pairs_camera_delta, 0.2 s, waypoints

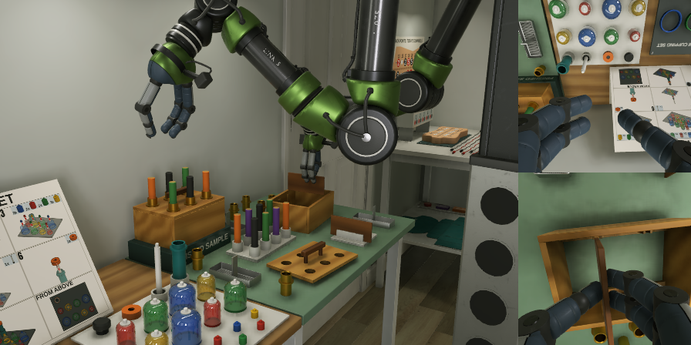R 162 16 1641, -5 98 17, -48 13 -87, 0, tips 0 -8 144, 12 7 146, -12 7 146. L -176 -80 951, -24 90 37, -64 14 -76, 24, tips 0 21 146, 12 -20 147, -12 -20 147. Base. Camera 554, 0 -97 -25

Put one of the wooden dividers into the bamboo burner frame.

R: position x=+0 y=+11 z=+3 rotation rx=-0.1 ry=+0.1 rz=+0.3 thumb thumb_x=+0 thumb_y=+25 thumb_z=-15 index index_x=+0 index_y=-23 index_z=-12 middle middle_x=+0 middle_y=-24 middle_z=-14 | L: position x=+0 y=+0 z=+0 grip=-1 thumb thumb_x=+0 thumb_y=+0 thumb_z=+0 index index_x=+0 index_y=+0 index_z=+0 middle middle_x=+0 middle_y=+0 middle_z=+0 | base forward=+0 left=+0 turn_left=+0.0
